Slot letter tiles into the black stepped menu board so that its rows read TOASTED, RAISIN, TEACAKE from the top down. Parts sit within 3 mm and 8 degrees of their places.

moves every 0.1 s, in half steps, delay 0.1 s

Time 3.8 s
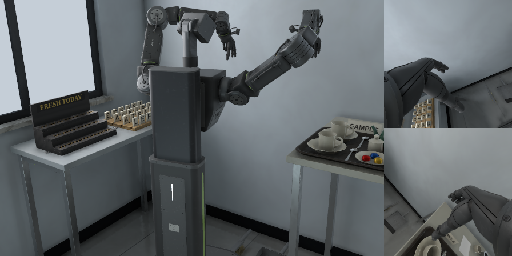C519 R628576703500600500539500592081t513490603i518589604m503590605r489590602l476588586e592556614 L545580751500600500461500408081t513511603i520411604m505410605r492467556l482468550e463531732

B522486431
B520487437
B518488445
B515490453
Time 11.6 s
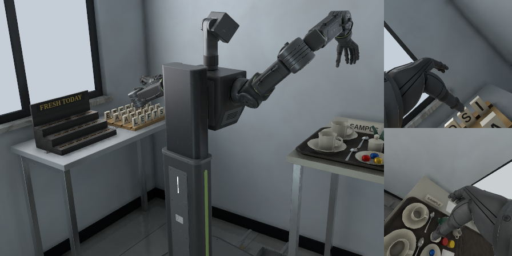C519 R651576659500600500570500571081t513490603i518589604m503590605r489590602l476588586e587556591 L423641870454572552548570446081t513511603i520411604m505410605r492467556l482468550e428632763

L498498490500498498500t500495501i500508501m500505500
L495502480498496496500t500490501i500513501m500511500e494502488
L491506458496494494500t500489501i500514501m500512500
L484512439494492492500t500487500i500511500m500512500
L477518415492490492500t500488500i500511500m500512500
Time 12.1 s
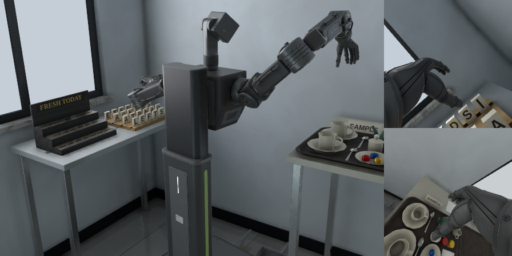C519 R651576659500600500570500571081t513490603i518589604m503590605r489590602l476588586e587556591 L422642868454573551550569447067t513502605i520423606m505420605r492467556l482468550e427633762

L473520399492490490500t500488500i500511500m500512500e479540423
L470524387490490490500t500487500i500511500m500512500e479538413
L470524383490488490500t500489500i500510500m500512500e481536407
L470524381490488490500t500490500i500506500m500505500e485532404
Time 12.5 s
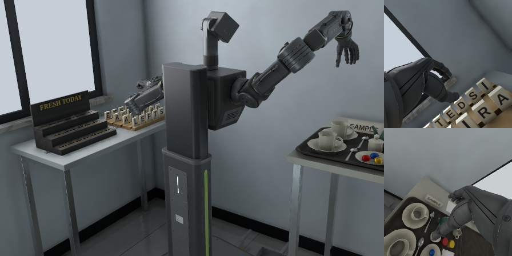C519 R651576659500600500570500571081t513490603i518589604m503590605r489590602l476588586e587556591 L419645853455577545556563446039t513487605i520437606m505435605r492467556l482468550e424639750

L470526381490488490500t500497500i500504500m500505500e489530402
L470528381490488490500t500497500m500503500e499536400
L470532383490488490500t500497499i500503499m500504499r500499499l500499499e517550401
L470540391490488490500t500498500i500500499m500501500e525550405
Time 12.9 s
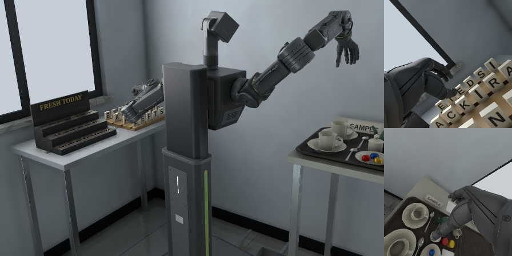C519 R651576659500600500570500571081t513490603i518589604m503590605r489590602l476588586e587556591 L414649834457582538562557446024t513479605i520444606m505442605r492467556l482468550e422644735

L475548401492488490500e525540411
L481556425492490490500i500499500l501500500
L486558450492490490500
L493550472
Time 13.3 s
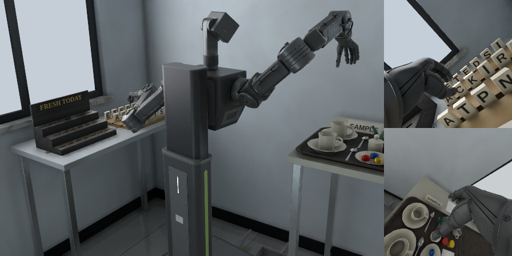C519 R651576658500600500570500571081t513490603i518589604m503590605r489590602l476588586e587556591 L410656818460586532568551448021t513477605i520444605m505444605r492466555l482467549e426651721

L496538488
L500522496496498498500
L500510500498498498500
hold
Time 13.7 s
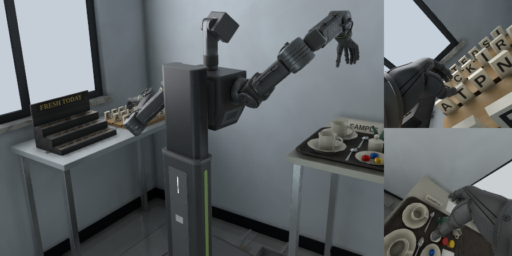C519 R651576658500600500570500571081t513490603i518589604m503590605r489590602l476588586e587556591 L409663815461588528571548448021t513477605i520444605m505444605r492466555l482467550e428653717

hold
hold
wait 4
L500514502
L500526502t500497500i500501501m500503500
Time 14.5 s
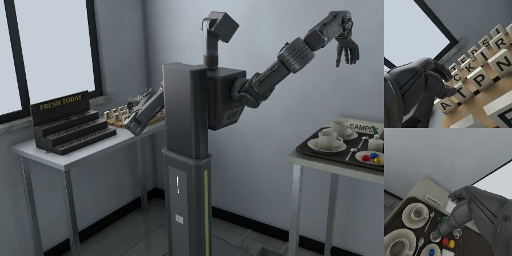C519 R651576658500600500570500571081t513490603i518589604m503590605r489590602l476588586e587556591 L409664815462588528572547449021t513477605i520444605m505444605r492466555l482467550e428654718

L500538502t500494500i500503501m500505500e506506494
L500540502i500504500m500505500
L500532500t500495500i500506500m500505500
L500520500t500495500i500506500m500505500
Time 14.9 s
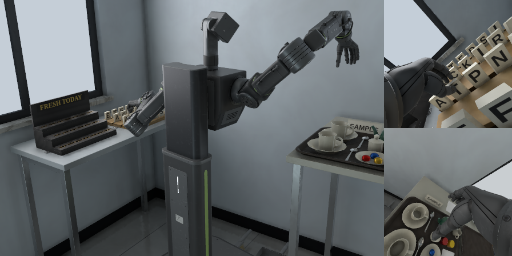C519 R651576658500600500570500571081t513490603i518589604m503590605r489590602l476588586e587556591 L409668815462588528572547449015t513474605i520446606m505447605r492466555l482467550e429655717

Lt500500499i500506500m500506500
Lt500496499i500503499m500502499
Lt501489496i499505497m500504497r500500498l500500499
L498502500t502483494i498506497m499506496l500500498
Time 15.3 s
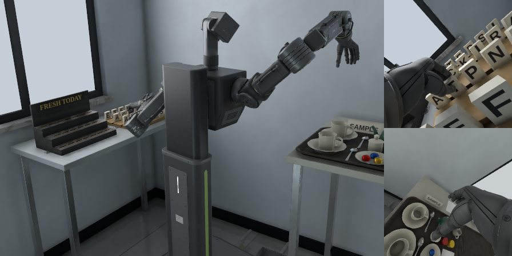C519 R651576658500600500570500571081t513490603i518589604m503590605r489590602l476588586e587556591 L409671815462588528572547449009t513472605i520450606m505451606r492466555l482467550e429655717

L498490500t502483494i498507497m499507496r500500497
L498474500m499508496l501500498
L498446500t502485495i499508497r500500498l501500498
L498422502r500500498e523522523
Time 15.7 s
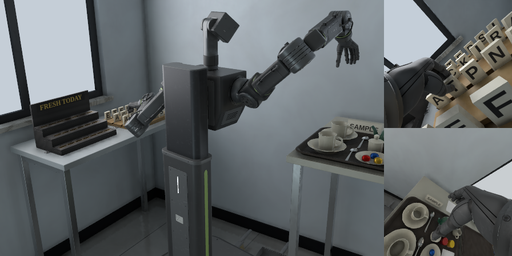C519 R651576658500600500570500571081t513490603i518589604m503590605r489590602l476588586e587556591 L409670815462588527572547449006t512469604i519450605m505450605r492466552l482467547e429655717

L486402494r500500498l500500498e575568544
L467392485e629600578
L437406464r500500498l500500498e615580574
L408428447e559538544
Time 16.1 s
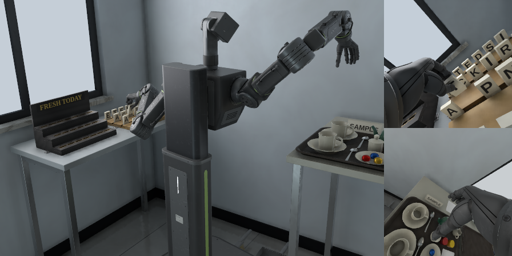C519 R651576658500600500570500571081t513490603i518589604m503590605r489590602l476588586e587556591 L407655815462588528572547448006t513470604i520451605m505451605r492466550l482467545e437662723

L390446438e502500506
L378454432t502484494r500499498l500499499e467480483
L376458430
L377462426500500502500
